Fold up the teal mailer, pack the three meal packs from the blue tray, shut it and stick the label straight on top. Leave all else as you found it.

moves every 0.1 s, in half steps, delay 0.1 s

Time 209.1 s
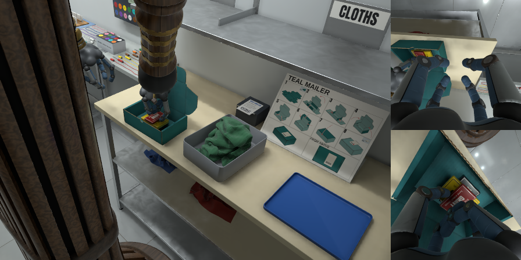C538 R462703534500600500425500566058t500466680i474500612m500544682r516500645e476600436 L403671552535593514407536498050t500535679i535500678m500465679r465500679e377613437

Rt500494500m500503499
Rt500494500m500503499
Rt500494500m500503499
Rt500494500m500503499
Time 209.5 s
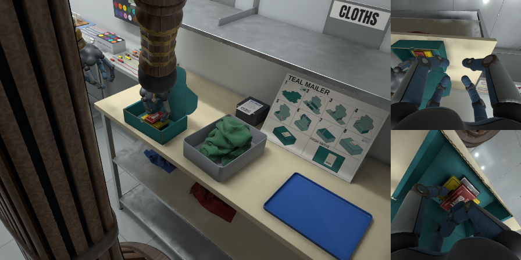C538 R462703534500600500425500566069t500458680i474500612m500547681r516500645e476599436 L403671552535593514407536498050t500535679i535500678m500465679r465500679e377612437

Rt500494499m500503499
Rt500494499m500503499
Rt500496499m500501499
Rt500500499
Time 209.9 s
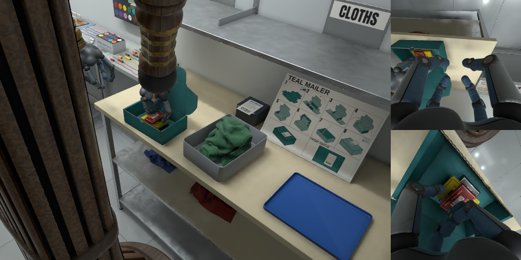C538 R462703534500600500425500566079t500451679i474500612m500550679r516500645e476599436 L403671552535593514407536498050t500535679i535500678m500465679r465500679e377612437

Rt500500499
Rt500499500
hold
R500498496
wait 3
R498480498r506500492
R496458500
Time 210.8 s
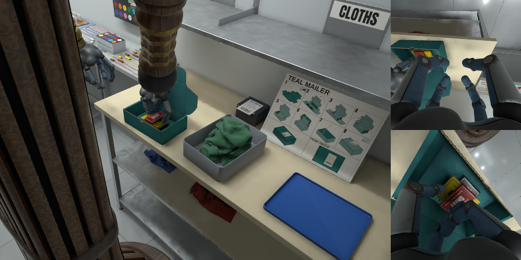C538 R462702534500600500425500566080t500450679i474500612m500550679r516500645e476600435 L403671552535593514407536498050t500535679i535500678m500465679r465500679e377612437

R496434500 L500498496
R499420492r506500493
R503414468
R509418445
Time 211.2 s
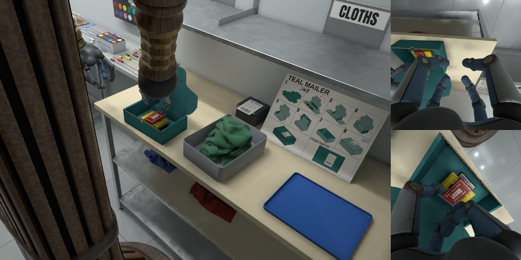C538 R461687533500600501425499566080t500450679i474500612m500550679r516500644e477604428 L403671552535593514407536498050t500535679i535500678m500465679r465500679e377612437

R515424433
R517430433
R511448447
R507466467
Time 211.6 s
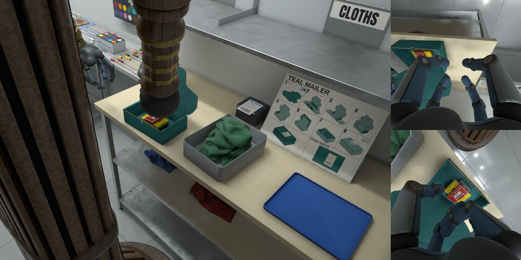C538 R464670519500600501425499566080t500450679i474500612m500550679r516500644e479609415 L403671551535593514407536499050t500535679i535500678m500465679r465500679e377612437

R504484482
hold
hold
hold
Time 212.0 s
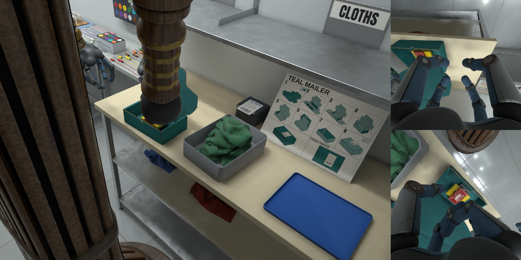C538 R464668517500600500425500566080t500450679i474500612m500550679r516500644e479610414 L403671552535593514407536498050t500535679i535500678m500465679r465500679e377613437

hold
hold
hold
R500498498 L500498496
hold
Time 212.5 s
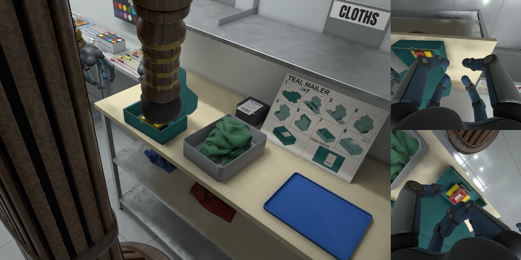C538 R464668517500600500425500566080t500450679i474500612m500550679r516500644e479610414 L403671551535593514407536498050t500535679i535500678m500465679r465500679e377612437

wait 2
B498501500
B494506500
B487514501
B479521501
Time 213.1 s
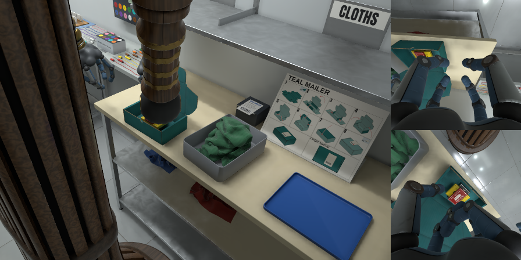C538 R463668517499600500425500566080t500450679i474500612m500550679r516500644e475610414 L401671551535593514406535499050t500535679i535500678m500465679r465500679e373612437

B472527501
B467533502
B462538502
B458542502
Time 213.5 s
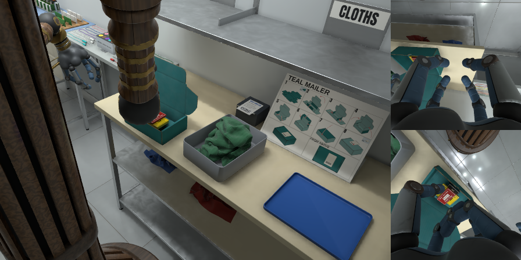C538 R443668515500600500424500565080t500450679i474500612m500550679r516500644e456610413 L382670549535593515406535498050t500535679i535500678m500465679r465500679e353612435

B455545502
B454546502
B453547502
R502498496 B452547503
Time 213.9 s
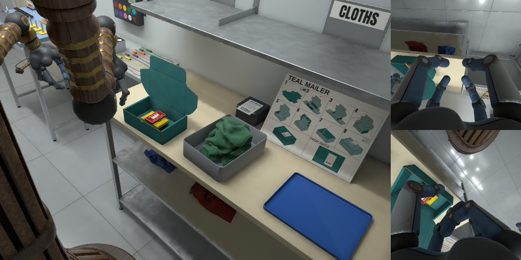C538 R415668514500600500424500565080t500450679i474500612m500550679r516500644e427609411 L353671547535593515407536497050t500535679i535500678m500465679r465500679e325612432

B453547503
B456544502
B459541502
B463537502
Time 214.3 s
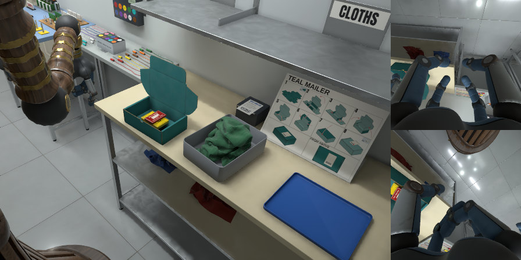C538 R382668511500600500423500564080t500450679i474500612m500550679r516500644e399610409 L320671544535593515407536497050t500535679i535500678m500465679r465500679e297612430

B468532502
B474526501
B480519501
B487513501
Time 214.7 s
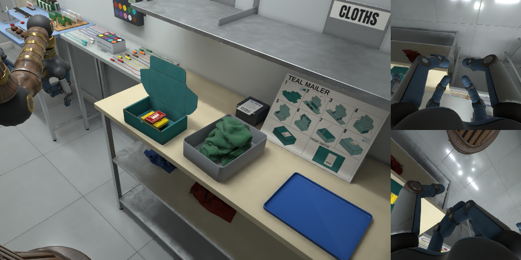C538 R366668510500600500423500564080t500450679i474500612m500550679r516500644e383610407 L304671543535592515407536496050t500535679i535500678m500465679r465500679e280612428

hold
hold
hold
hold
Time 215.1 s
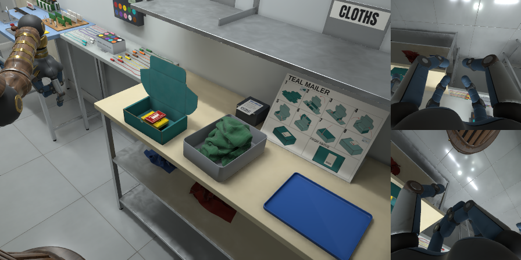C538 R363668510500600500423500564080t500450679i474500612m500550679r516500644e381610407 L301671542535593515407536496050t500535679i535500678m500465679r465500679e278612427

hold
hold
hold
hold
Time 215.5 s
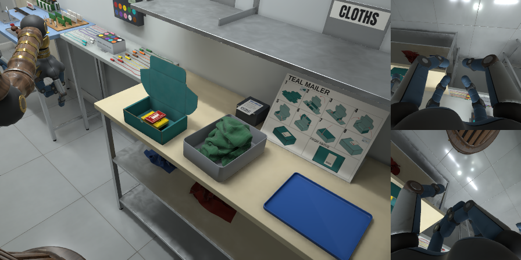C538 R363668510500600500423500564080t500450679i474500612m500550679r516500644e381610408 L301671543535593515407536496050t500535679i535500678m500465679r465500679e278612428

hold
hold
L502500498
R498508498e500508502 L500508496e502510502
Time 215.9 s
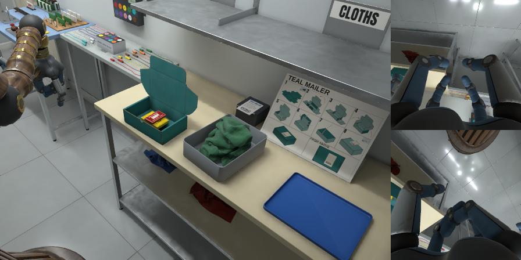C538 R363668510500600500423500564080t500450679i474500612m500550679r516500644e381610408 L301671543535593515407535496050t500535679i535500678m500465679r465500679e278612428

R498520496e500522502 L498520496e502522502
R498532496e500534502 L498532496e500536502
R500540498e500540502 L500540498e500542504
R500550498e500542502 L500550498e502544502
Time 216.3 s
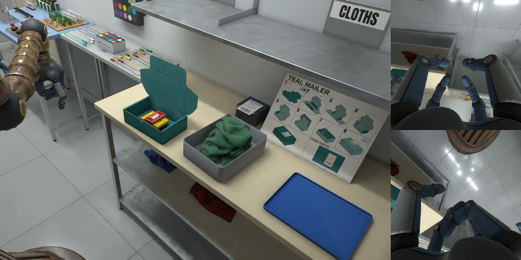C538 R363675510500600500423500564080t500450679i474500612m500550679r516500644e381616408 L301678542535593515407536496050t500535679i535500678m500465679r465500679e278619428

R500550498e500542502 L500548498e502542502
R500544496e500540502 L500542496e500542502
R500538496e500540502 L500538496e500542502
R500538496e500540502 L500538496e502542502
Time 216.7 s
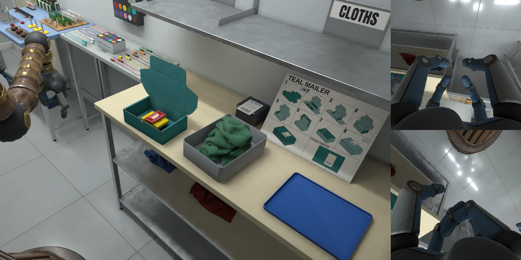C538 R363685510500600500423500564080t500450679i474500612m500550679r516500644e381625407 L301687543535593515407536496050t500535679i535500678m500465679r465500679e278628427

R500538498e500540502 L500538496e502542502
R500540498e500540502 L500538498e502542504
R500538498e500540502 L500538498e502542504
R500538496e500540502 L500538498e502542502
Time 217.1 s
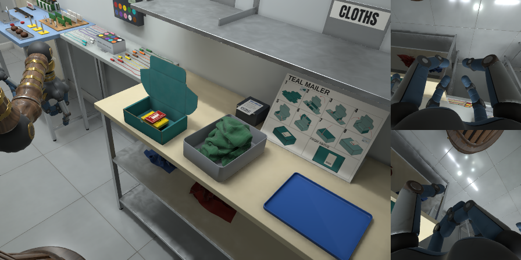C538 R363694510500600500423500564080t500450679i474500612m500550679r516500644e381634407 L301696543535593515407536496050t500535679i535500678m500465679r465500679e278637428

R500538496e498540502 L500538496e502542502
R500540496e498540502 L500540496e500542502
R500538498e500540504 L500538496e500542502
R500536498e500540504 L500536498e502542504
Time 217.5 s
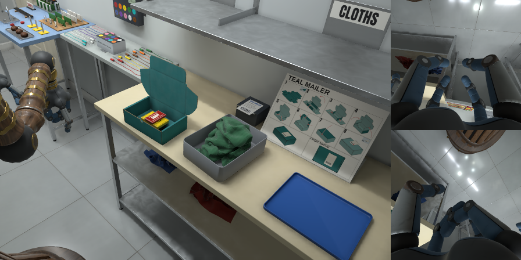C538 R363703510500600500423500564080t500450679i474500612m500550679r516500644e381644407 L301705542535593515407536496050t500535679i535500678m500465679r465500679e278646427

R500530498e500540504 L500530498e502542504
R500520498e500532504 L500520498e502534504
hold
hold
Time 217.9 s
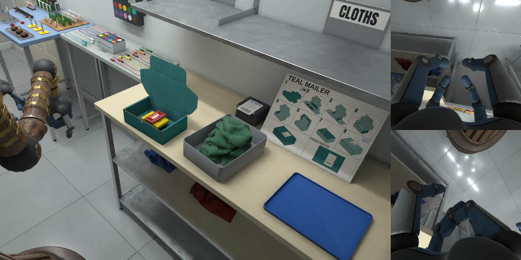C538 R363708510500600500423500564080t500450679i474500612m500550679r516500644e381650408 L301711543535593515407536496050t500535679i535500678m500465679r465500679e278653428

hold
hold
hold
R519494496502498500500t500503500i513500531m500496499r486500515 L516492502502504500500
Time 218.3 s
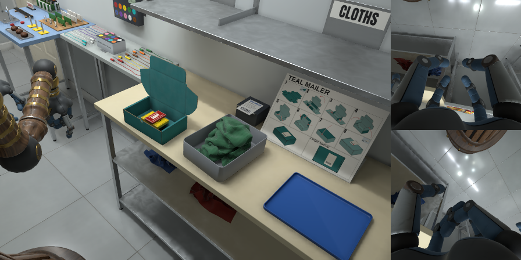C538 R363708510500600500423500564080t500450679i474500612m500550679r516500644e381650408 L301711542535593515407536496050t500535679i535500678m500465679r465500679e278653428

R539488496504496500500t500508500i560500567m500490499r449500534 L533486507502510498500
R563482494506492503500t500512500i560500563m500487500r451500531 L555478513502518498500
R581476492508490503500t500509500m500492500r468500515 L575470517504524496500
R593472491510490503500t500505498i512500507m500492497r498500500 L586466521506526497500
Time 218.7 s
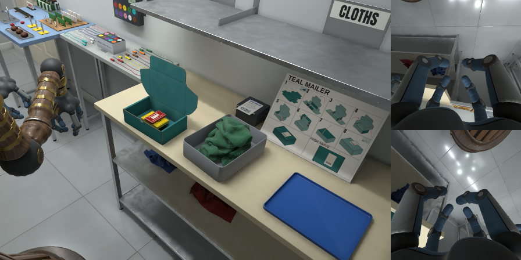C538 R378704509498600505419495559056t500462679i531500677m500538679r468500678e384651404 L315706546539591512408537511050t500535679i535500678m500465679r465500679e280654433

R597470491510488503500t500502500i507500502m500498500r496500501 L588466521506526497500
R599470492508488503500t500503499i499500499m500496498r502500499 L588464523506528497500
R597470491510488501500t500510497i490500495m500487495r510500496 L588464523504528496500
R597470491510488501500t500516493i479500490m500478490r521500490 L590464525505528494500
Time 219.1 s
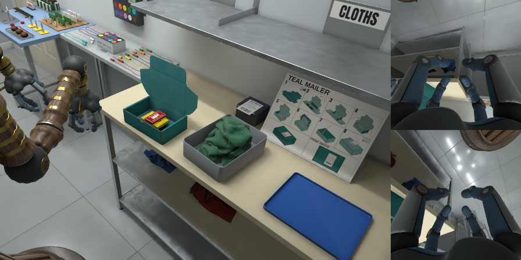C538 R397698508495599511415490551045t500467677i529500676m500532676r471500676e389653400 L332699551542590508412538529050t500535679i535500678m500465679r465500679e286656444

R597470491510488501500 L590464523507528495500
R597470491510488503500t500493504i511500505m500509505r489500505 L588464523506528497500
R599472492508488503500i520500509m500517509r479500509 L588464523506528497500
R599470492508490501500i519500508m500516508r481500508 L590464523506528497500
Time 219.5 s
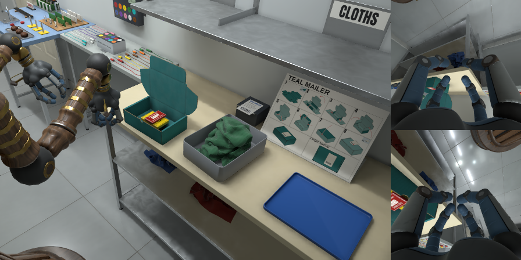C538 R419692507491598518411485542039t500469677i526500676m500528676r474500676e393652400 L352692556546589502422539549050t500535679i535500678m500465679r465500679e296656456

R597468491510490501500 L590462523506528497500
R597468493510488503500 L590462521504528496500
R599470494510488503500t500499500 L588464523505528494500
R599468496510488503500 L588464523507528495500
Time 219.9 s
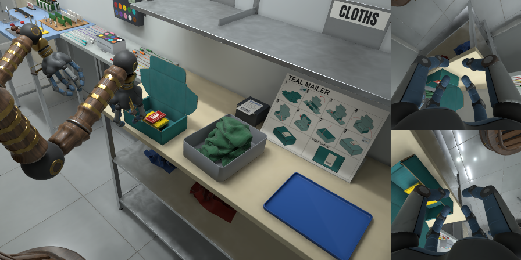C538 R443684506487596524407479531049t500466679i535500679m500534679r466500679e399651404 L374683562549587494438539568050t500535679i535500678m500465679r465500679e308653470

R597466499510488501500e532482541 L588462523506526497500
R596466505512488501500 L590462523506526497500
R594466507512486503500 L590464523506528497500
R594464509512486503500 L588464523506528497500
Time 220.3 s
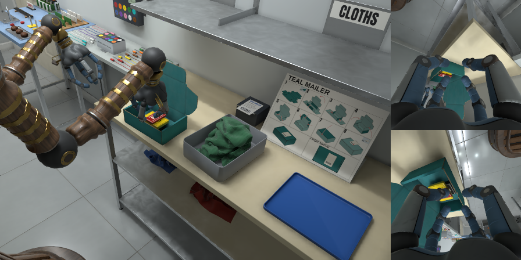C538 R461678508482594530405475521049t500465679i535500679m500534679r466500679e408646413 L392676567549587488452537580050t500535679i535500678m500465679r465500679e320648482

R593462513512486503500 L588462523507528495500
R593460515512486501500 L588462523507528495500
R593460515512486501500 L588464523506526497500
R593460515512486503500 L588462521506526497500
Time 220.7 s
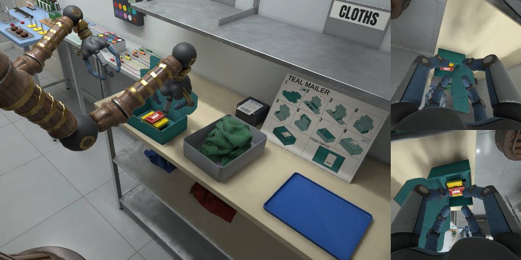C538 R485669512475590536404471506049t500465679i535500679m500534679r465500679e422638423 L414668573547586481474535590050t500535679i535500678m500465679r465500679e333638495

R593462515512486503500 L588462521507526495500
R587462515512486501500e572438541 L584464522507526495500
R579466514512488501500 L576468520506524497500
R559472510508492501500 L555474515504518496500
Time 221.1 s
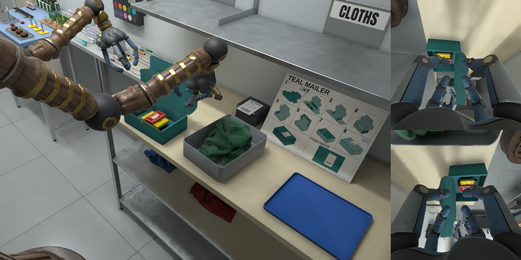C538 R502662516469586540405469494049t500465679i535500679m500534679r465500679e438625431 L431662577545585475492532594050t500535679i535500678m500465679r465500679e344625508

R538480504506494499500 L533482507504510496500
R516488502 L512490503
L500494500502500498500
hold
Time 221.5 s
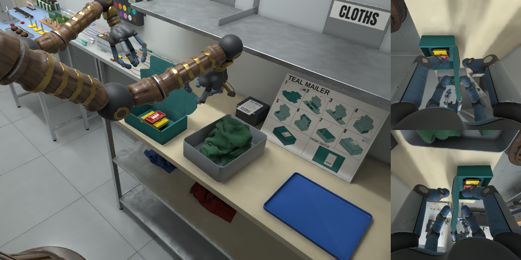C538 R507660517468585542405469491049t500465679i535500679m500534679r465500679e443621432 L435659578545585474497530595050t500535679i535500678m500465679r465500679e347621510

L498500498
hold
hold
R496500500 L496498500
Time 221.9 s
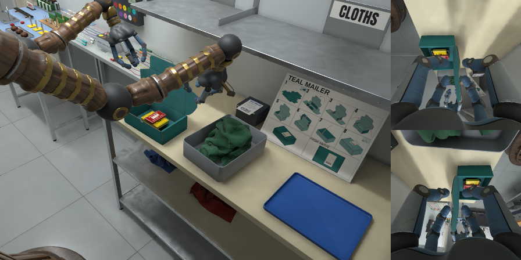C538 R507660517468585542405469491049t500465679i535500679m500534679r465500679e442621432 L436660578546585474497530595050t500535679i535500678m500465679r465500679e347622510

L494500499
L496500500
hold
hold
hold
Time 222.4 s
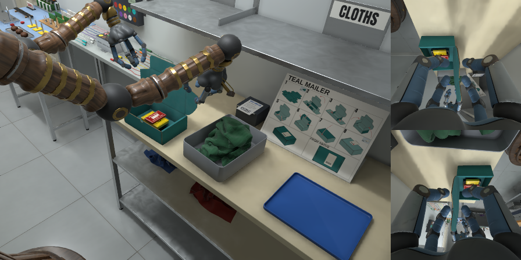C538 R507660517468585542405469491049t500465679i535500679m500534679r465500679e442621432 L435660579546585474497530595050t500535679i535500678m500465679r465500679e347622510

R496506504t500504500i496500500m500495500r504500500 L502506496500502500500t500495500i496500500m500505500r505500500
R493514509500498500500 L509514495
R491520513500496500500t500504500i495500500m500495500r505500500 L513520495500502500500t500495500i496500500m500505500r505500500
R491522513500494500500t500504500i495500500m500495500r505500500 L515522493500502500500t500495500i496500500m500505500r505500500
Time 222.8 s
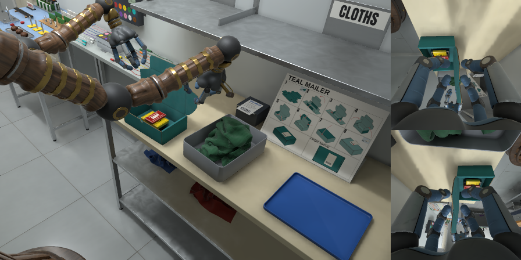C538 R506664519467585541406469489040t500470679i530500679m500529679r470500679e442621433 L438664578545585473498531595040t500529679i531500679m500470679r470500679e348621511

R490522515500494500500t500504500i495500500m500495500r505500500 L515524493500504500500t500496500i496500500m500505500r505500500
R490522515500496500500t500504500i495500500m500495500r505500500 L515524493t500495500i496500500m500505500r506500500
R490522515500496498500t500504500i495500500m500494500r505500500 L515522493502502500500t500495500i495500500m500505500r506500500
R491522513500496498500t500504500i495500500m500494500r505500500 L513522491502502500500t500495500i495500500m500505500r506500500
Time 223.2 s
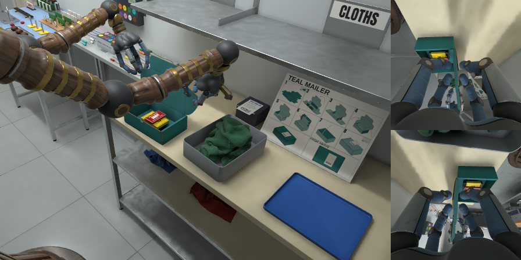C538 R504669523466585539406469485029t500475679i525500679m500523679r476500679e443619434 L442669577544586473500530595028t500523679i526500679m500476679r477500679e349619511

R491520511500496498500t500504500i495500500m500494500r505500500 L511518493500502498500t500495500i495500500m500505500r506500500
R493516507t500504501i495500500m500494500r505500500 L509514495t500495500i495500500m500506500r506500500
R492506501500504500500t500504501i495500500m500494500r505500500 L503506494500496500500t500495500i495500500m500506499r506500499e512494497
R492500495500512502500t500505500i495500500m500494499r506500500 L497500492500488500500t500495500i495500500m500506499r506500499
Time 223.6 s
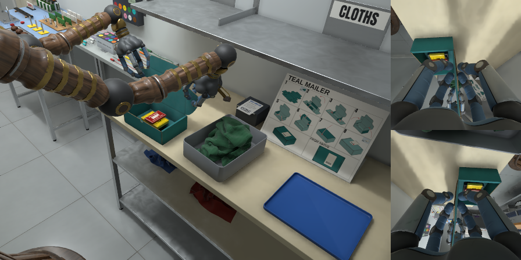C538 R503673525466585539406469486017t500480680i519500679m500516680r481500679e443619434 L443672576545585473499531595015t500517679i520500679m500483679r483500679e350619510

R489498491500524502500t500506500i494500500m500495500r506500500 L493498487498478500500t500495500i495500500m500506500r506500500
R487496489500532504500t500506500i494500500m500496500r506500500 L489498487496468502500t500496500i495500500r504500500
R483498488500534504500t500504499i497500499m500499499r502500499 L490498483496466502500t500500499i494500500m500501500
R485498488500536504500t500510493i487500491m499485490r514500491 L490498483496464500500t500494497i493500497m499508496r508500496
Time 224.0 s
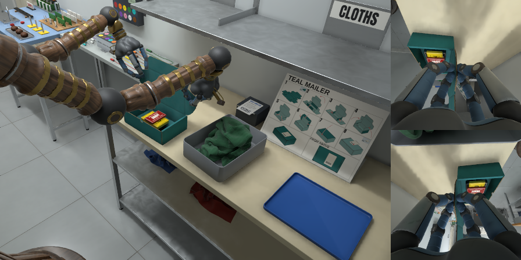C538 R501672523473585545406467506010t500484680i514500679m501514680r486500680e435627431 L442672574549585480480533592010t500515680i515500679m501486680r487500680e348627502

R483498490500536504500t500517488i476500483m498473481r524500483 L492498483496464500500t500485491i482500488m498520487r520500487
R483498492500536504500e461524492 L494500481496464500500t500478487i475500481m498529480r527500481
R483496492498536504500t500515491i480501487m497476485r519501488 L494500481496464502500t500482489i480500485m497525483r522500485
R482496494498536504500t500519488i474501482m496471480r524502483 L496498481496464502500t500485491i482500488m497522486r519499488
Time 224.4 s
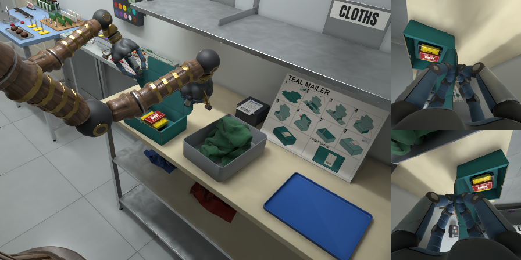C538 R498672521484585550412465531005t500486678i511499677m502511678r490499676e425634427 L441672571552585492455535582005t500512678i512500677m502488678r491501677e344634493

R480498494498536504500t500520486i472502479m496469477r526502481 L498498482496464502500i483500489m497521487r518499488
R480498496498536504500i472502480m496470478r525502482 L498498480496464502500i484500489m496520487r517499489
R480496498498538502500t500520487 L500498480498464502500i484500490m496520488
R478498500498538502500t500520487i472502480m496470478r526503482 L502498480498464502500t500486492
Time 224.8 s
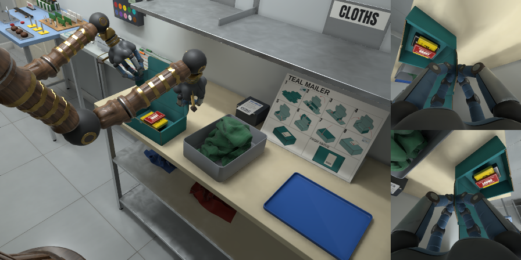C538 R495672520498586551427464558004t500487677i511499676m502511677r490499676e417639423 L440672568551586506432536564005t500512678i512500677m502488678r490501677e341639485

R478498502500536502500t500521486i471502479m496469477r526503481 L504498480498464502500
R480496502500536502500 L506498480500464500500
R480498504498536500500 L506500480500464500500i485500490m496518488r516499490
R479498506498536500500 L506498480500464500500t501486492i485500491m496518489
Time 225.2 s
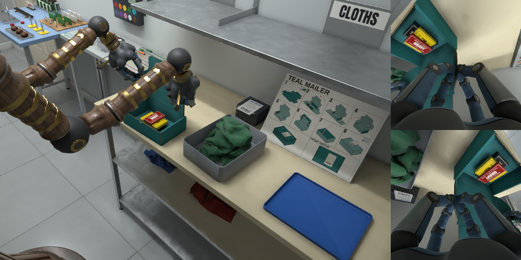C538 R492672521512586549446464576004t500487677i511499676m502510677r490498676e410643420 L441672565547586519417536542005t500513678i512500677m502488678r490501677e339642478

R477498506500536500500 L508498481500464500500t501487492r515499491
R479496506500536500500e470504501 L510498481500464500500t501487492i486500491
R479496508500536498500 L510498481500464500500t501487492r515498491
R479498510500536498500 L512498483500464500500
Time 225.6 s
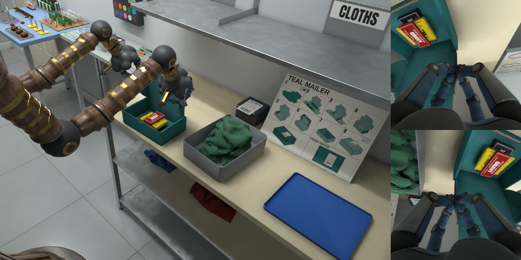C538 R489672522523586545466464587004t500487677i511500676m501510677r490498676e403644418 L442672562541586530409537521005t500512678i512500677m502488678r490501678e340644473

R481498510500536500500t501520487m496469477r526504482 L512500483502462500500
R483498510500536498500 L512500483502464500500
R481500508502532496500 L510502483502468498500e520496480
R478502504507528495500 L506504482507472495500t501487492i487501492
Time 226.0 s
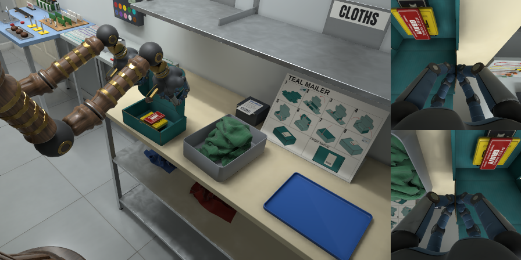C538 R486673523537585538493462592004t500487677i511500676m501511677r490498677e399645419 L444672559532585542408538494005t500512678i512499677m501488678r490501678e342643469

R477508492515518487500t501519487i472501480r526505482 L494510477515484487500
R474514481522506480500 L482518474522496482500
R474520473524498478500 L477522472526502478500t501487492i487502492
R476522474524494476500 L476524474526504478500t501487492
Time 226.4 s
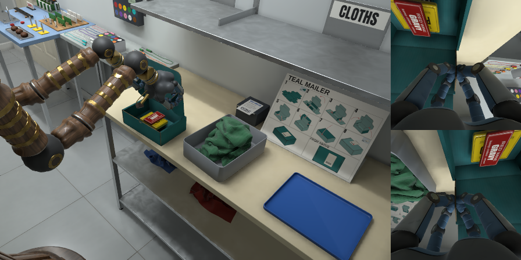C538 R482675520548575546493451587004t500487677i511500676m501511678r490499677e394651403 L441675555539574555413549495004t500512678i512499677m501488678r490501678e329650461

R478526476524492476500 L478528476526506478500t501487492m497519488
R480528478524494476500t501519488r525506482 L480530478528506479500t501487492
R482532480524494476500 L480534480528506481500t501487492
R484534480525494474500 L482536482528506481500t502487492
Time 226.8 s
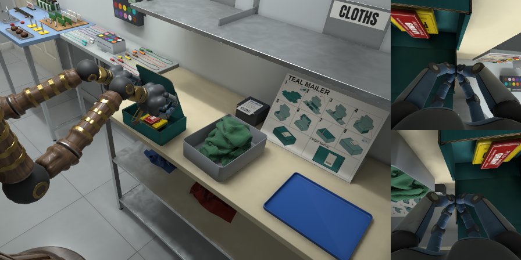C538 R479680515558556560480439576004t500488677i511500676m501511678r490499677e392656381 L437679551551555566422561509004t500512678i512499677m501488678r490501678e311655455

R486534483525494474500 L483538484528506481500t502487492
R486536483524494476500 L485538485528506481500t502487492
R487532487520496478500t501518488i473500481m496470478r524507483 L487536487524504482500t502487492r515498491
R491528489518496480500 L489532489522504484500t502487492
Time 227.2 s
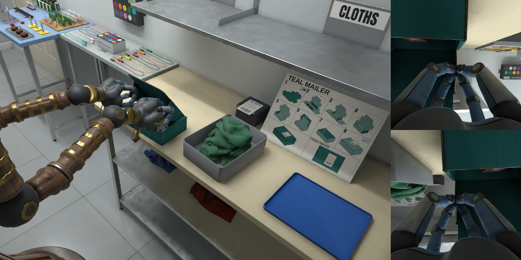C538 R477686512564531570464431563003t500488677i511500676m501511678r490499677e392656367 L434686548560531574433569526004t500512678i512499677m501488678r490501678e299656451

R491526491516496483500t501517488i474500481m496471478r523507484 L493528491519504488500t502487492
R491522493511498487500 L493524493515502491500t502487492i487503493
R492514497509498491500 L497516494511502493500t502487492
Rt501517488i473500480m496469477r524508483 L498510496t502486492
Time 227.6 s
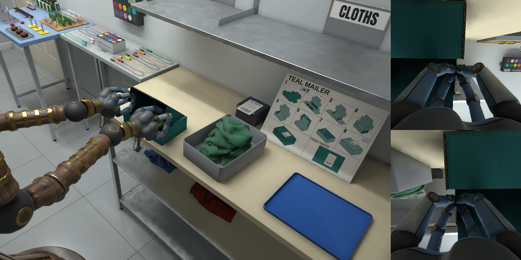C538 R476690510565520574457429556003t500488677i511500676m500511678r490499677e390656364 L433689547563519575438571534004t500512678i512499677m501488678r490501678e296656450

R496502500t501518488m496468476r525508483 Lt502487492r515497491
Rt501518488i472500479m496468475r525508482 Lt502487492i488503492
Lt502487492i489503493r514497491
Lt501492495i493502496m498511493r509498495
Lt500499499i499500499m500502499r502500499
L498502498t500501500i501500500m500499500r499500500
L498502496t500501500i501500500m500499500r499500500
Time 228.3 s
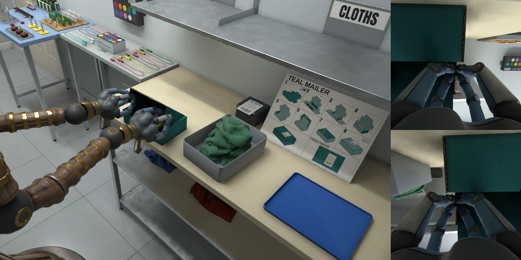C538 R475690510565519574457429556003t500488677i511500676m500511678r490499677e390656364 L433690547563519575438571534009t500514679i514499677m502486679r488501678e295656450

L496500496t500501500i502500500m500499500r498500500
Lt500502499i502500500m500498499r498500499
Rt501518488i472499479m496468476r525509482 L496500498t500504499i504501500m499496499r494499499
L496500496t500505500i504501501m499496500r493499500
